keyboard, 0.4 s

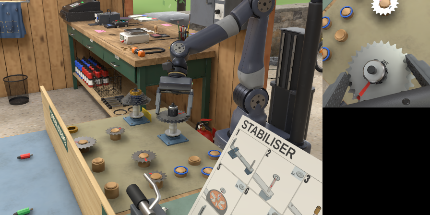R 38 474 1138, -12 80 -59, -98 1 20, 97. Base. Camera 1457, 0 37 93, 100 1 0

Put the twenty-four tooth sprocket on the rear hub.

> z13
